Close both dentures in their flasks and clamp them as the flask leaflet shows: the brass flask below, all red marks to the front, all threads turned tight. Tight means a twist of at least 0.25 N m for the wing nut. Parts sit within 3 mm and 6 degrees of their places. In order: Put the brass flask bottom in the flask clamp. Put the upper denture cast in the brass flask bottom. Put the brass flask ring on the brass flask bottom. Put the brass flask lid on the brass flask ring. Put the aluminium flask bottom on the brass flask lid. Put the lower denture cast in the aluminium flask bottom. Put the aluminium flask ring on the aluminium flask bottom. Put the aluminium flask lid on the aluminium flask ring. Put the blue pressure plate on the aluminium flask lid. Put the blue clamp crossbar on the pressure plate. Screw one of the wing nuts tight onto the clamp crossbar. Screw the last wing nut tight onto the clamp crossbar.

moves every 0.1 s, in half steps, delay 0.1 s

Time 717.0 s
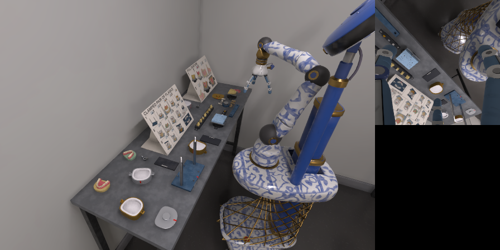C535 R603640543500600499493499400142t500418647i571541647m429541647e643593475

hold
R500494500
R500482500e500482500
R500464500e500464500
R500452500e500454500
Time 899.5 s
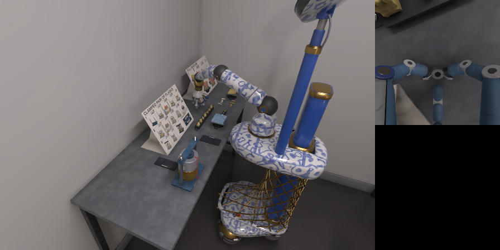C535 R522723632500600500404500473037t500474633i523513633m478514633e552625565

hold
hold
Rt500505500i495498500m504497500
hold
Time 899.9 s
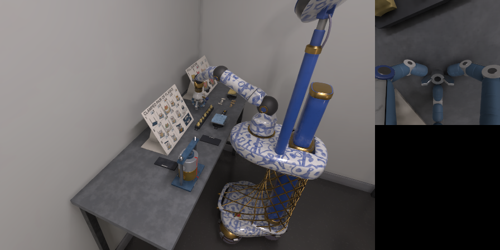C535 R522725632500600500404500473037t500474633i523513633m478514633e552626565

Ri496498500m504497500
Rt500503500i496497500m504497500
Ri496497500m504497500
Rt500503500i496497500m504498500
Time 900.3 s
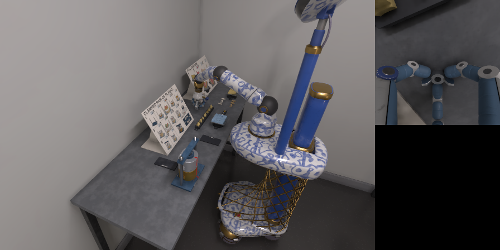C535 R522725632500600500404500473025t500479632i518510633m483510633e552626565

Rt500503500i496498500m504498500
Rt500504500i496498500m504498500
Rt500504500i500501500m500501500
Rt500504500i500501500
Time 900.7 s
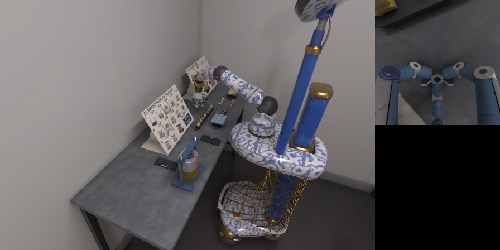C535 R522725632500600500404500473018t500482633i515508633m485508633e552626565

Rt500504497i492496495m509495495
Rt500509493i484491488m517490488
Rt500513489i478487481m522487481
Ri480489484m520488483
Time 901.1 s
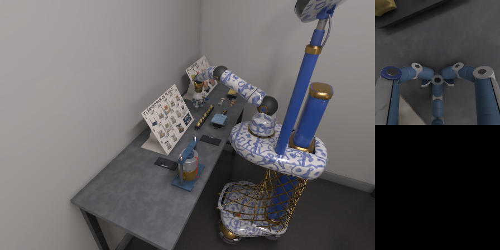C535 R522725632500600500404500473015t500484632i514507632m486508632e552626565

Rt500513491i480490484
hold
Rm520489483
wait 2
R501480498
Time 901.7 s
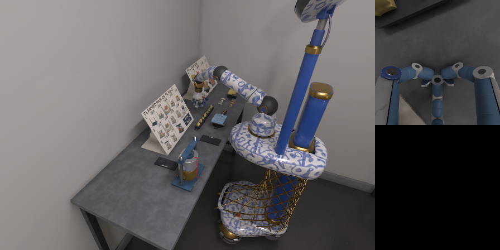C535 R522725632500600500404500473015t500485632i514507632m486508632e552626565

R501458498
R500424490e500456476
R497398476
R495390451
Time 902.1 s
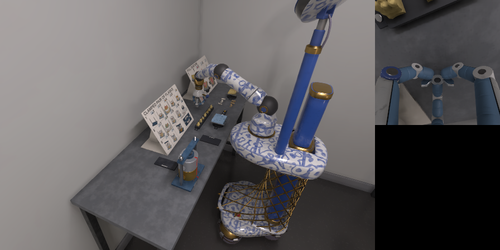C535 R523717631500600500404500473015t500485632i514507632m486508632e552621563

R497398427
R494420403
R491438387
R491458379499500497500
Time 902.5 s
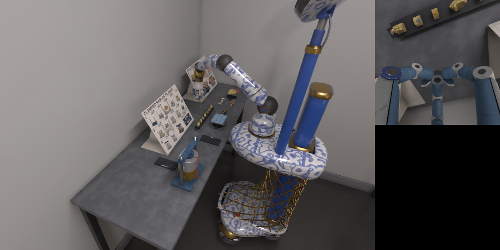C535 R521697617499600501404499473015t500485632i514507632m486508632e554602549

R491466372e516440407
R491472372i479491484e521446410
R491472369e529450416
R491472372
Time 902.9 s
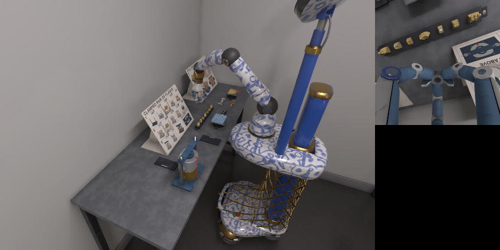C535 R520689592499600501404500473015t500485632i514507632m486508632e558589530

R492472371
R492474371
R491472372
R491472372
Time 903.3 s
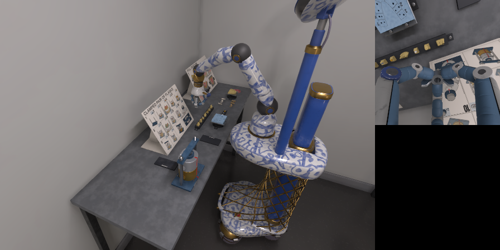C535 R518684566500600501404500473015t500485632i514507632m486508632e567579515

R491472372e547476453
R492474371e544480458
R491474372e543484466
R492472375e538488473
